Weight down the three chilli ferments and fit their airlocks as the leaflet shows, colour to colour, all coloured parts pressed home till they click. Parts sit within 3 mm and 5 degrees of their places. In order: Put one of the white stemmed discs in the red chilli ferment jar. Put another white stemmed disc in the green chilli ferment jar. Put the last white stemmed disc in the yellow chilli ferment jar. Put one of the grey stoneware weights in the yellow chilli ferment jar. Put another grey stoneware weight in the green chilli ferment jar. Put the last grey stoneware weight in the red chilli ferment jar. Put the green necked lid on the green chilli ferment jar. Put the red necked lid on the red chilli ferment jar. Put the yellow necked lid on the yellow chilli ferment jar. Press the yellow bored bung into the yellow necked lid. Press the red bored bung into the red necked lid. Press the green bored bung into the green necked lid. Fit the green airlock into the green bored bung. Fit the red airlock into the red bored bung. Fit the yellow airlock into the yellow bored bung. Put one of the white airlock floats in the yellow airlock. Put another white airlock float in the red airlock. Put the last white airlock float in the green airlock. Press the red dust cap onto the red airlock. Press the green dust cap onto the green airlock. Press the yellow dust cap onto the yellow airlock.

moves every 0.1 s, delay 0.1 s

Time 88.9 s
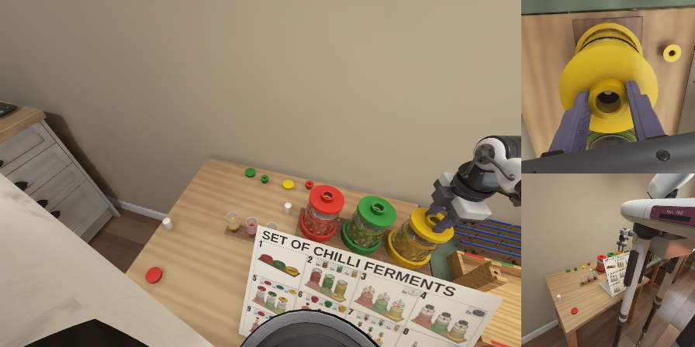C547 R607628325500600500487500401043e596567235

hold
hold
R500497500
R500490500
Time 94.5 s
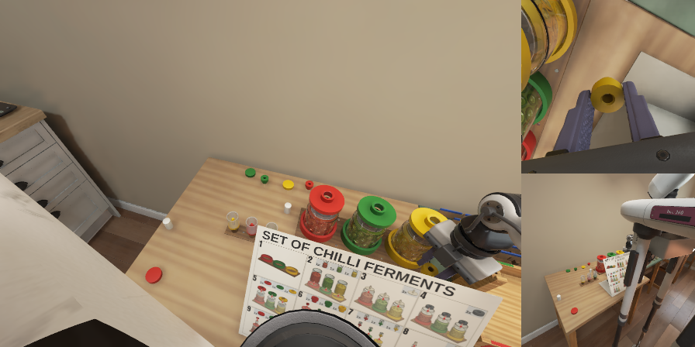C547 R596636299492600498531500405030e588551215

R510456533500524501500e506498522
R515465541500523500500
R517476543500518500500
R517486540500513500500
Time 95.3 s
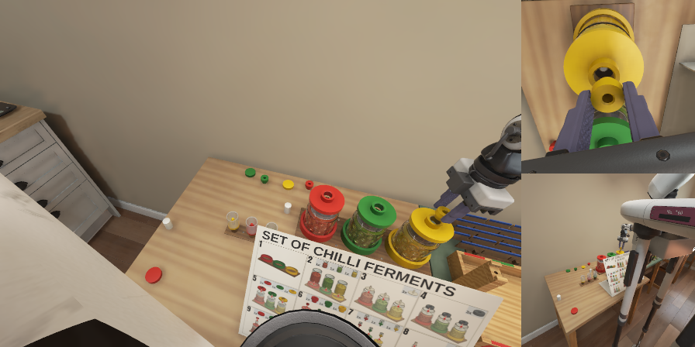C547 R606617325491600500488499401030e592549236

R500500500
hold
R500501500
R500507500
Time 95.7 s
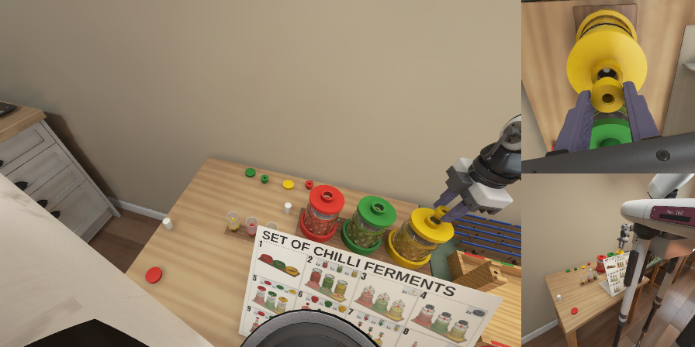C547 R606617325491600501487500401030e592550236

R500514500
R500517500
R501516500
R500515500
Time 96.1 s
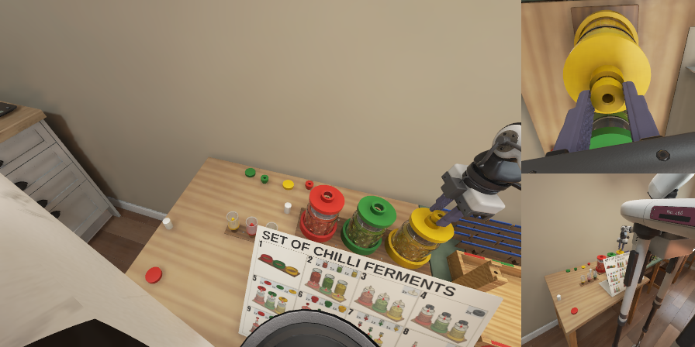C547 R606622325491600501487500401030e593552236

R500516500
R500515500
hold
R500506500
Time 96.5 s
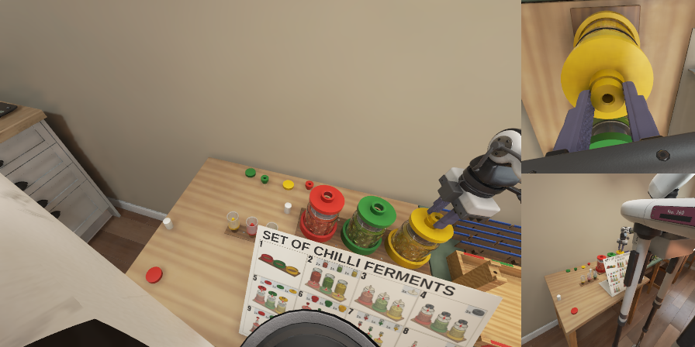C547 R606624325492600501487500401030e593553237

R500502500
R500501500
hold
hold
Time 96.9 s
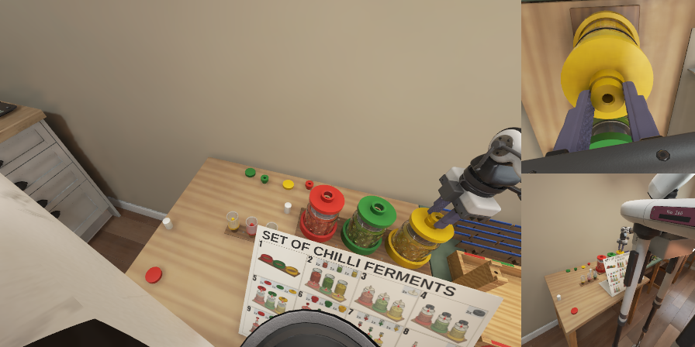C547 R606624325491600501487500401030e593553236

R500501500500500501516
hold
R500501500500500500500
hold
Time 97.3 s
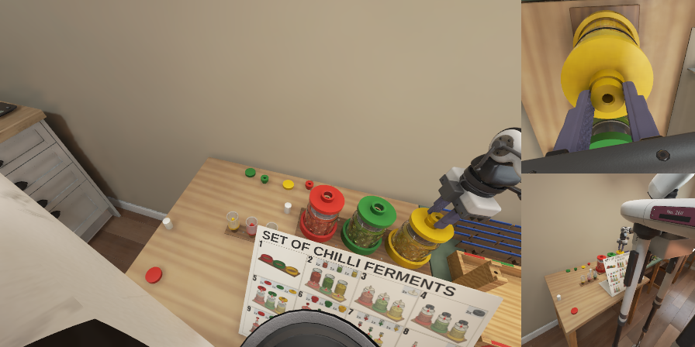C547 R606624325491600501487500401031e593553236

hold
hold
R500495500
R500487500
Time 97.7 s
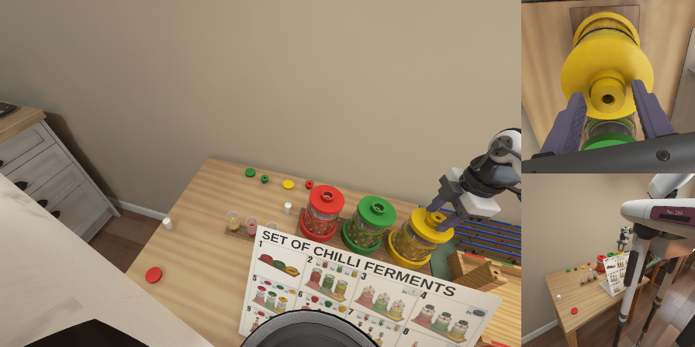C547 R606624325491600501487500401046e593553236

R495483506500499500500
R487485515500498500503
R477491527500495499500
R468496539500492498500
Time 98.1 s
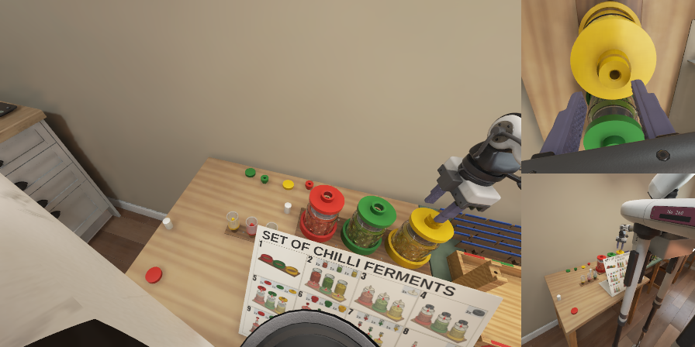C547 R603618329491600501489500401046e592551238

R461501546500489498500
R458506548500487498500
R457512547500485498500
R457517546501484498500e492507549
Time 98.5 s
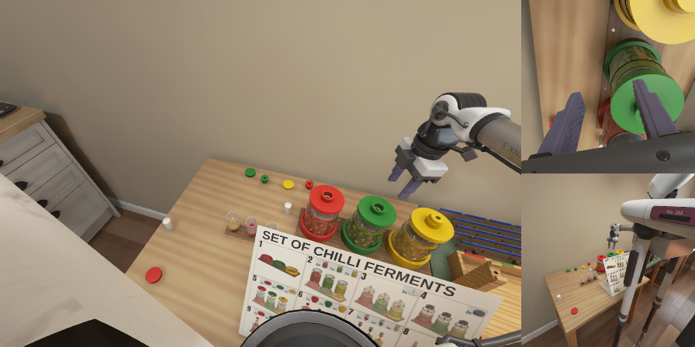C547 R586619348494600499506500400049e592551255

R459522544501483497500
R459527542501483497500
R460531541501483498500
R461534539501484498500
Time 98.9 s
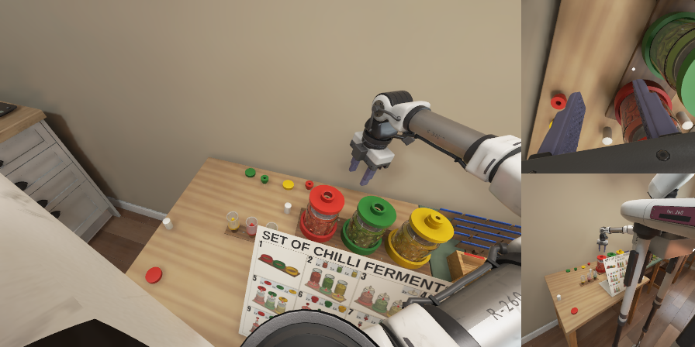C547 R569630366498600499531499405049e588555277

R462537537501485499500
R462540535501486499500
R465540532501489500500
R470537527501491500500
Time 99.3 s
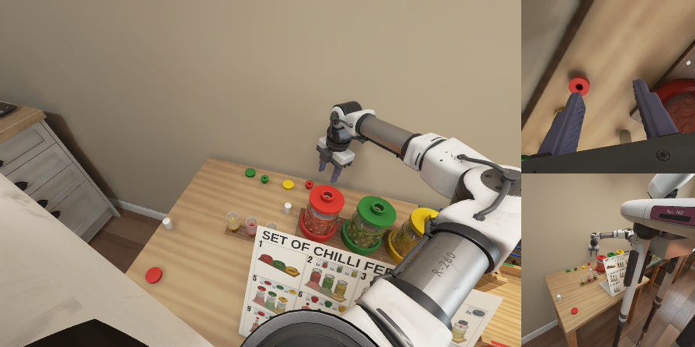C547 R553646382500600499550499414049e580566295

R478531520501494500500
R486524513
R493515507
hold
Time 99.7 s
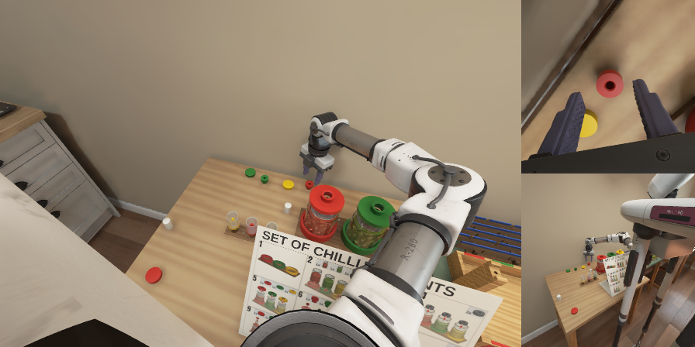C547 R544658389500600499556500417049e573575306

R500501500
hold
hold
R500508498
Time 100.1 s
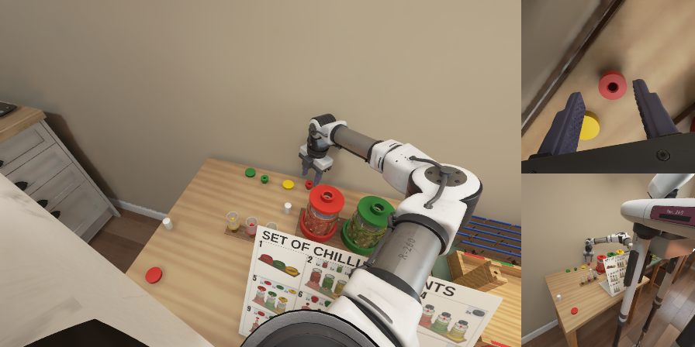C547 R544659389500600500556500417049e572576307

R501516496
R501519496
R501515498500500500460
R500509500500500500460
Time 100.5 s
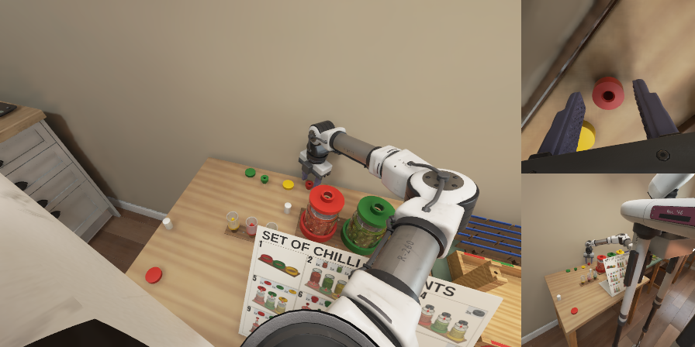C547 R544664388500600500556500417049e573578306

R500503500500500500460
hold
R500500500500500500467
R500500500
